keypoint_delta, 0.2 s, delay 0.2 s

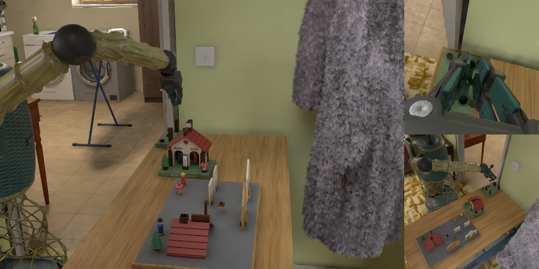R -117 469 1832, 13 78 62, 98 0 -20, 15. Camera 1469, -1 33 94, 100 2 0

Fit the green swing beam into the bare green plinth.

R502590518502500499491500503
